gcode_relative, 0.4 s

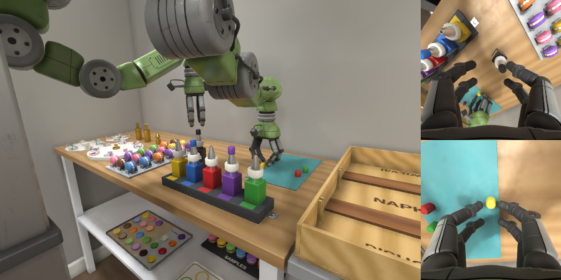R 587 -96 887, 0 0 -100, 7 100 0, 24, tips 19 -21 146, 18 20 147, -18 21 146, -18 -21 146. L 436 101 1045, 0 0 -100, 66 75 0, 52, tips 19 34 146, 18 -34 146, -18 -34 146, -18 34 146. Base. Camera -116 -425 1170, 74 62 -25, 63 -77 -4

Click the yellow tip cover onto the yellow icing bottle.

T1 G91 G1 X0.3 Y0.0 Z-5.4 A0.0 B0.0 C0.0 S11.3
T1 M100 (thumb) 0.0 4.8 0.0
T1 M100 (index) 0.0 -5.5 0.0
T1 M100 (middle) 0.0 -4.4 0.0
T1 M100 (ring) 0.0 4.4 0.0
T2 G91 G1 X0.0 Y0.0 Z0.0 A0.0 B0.0 C0.0 S53.4
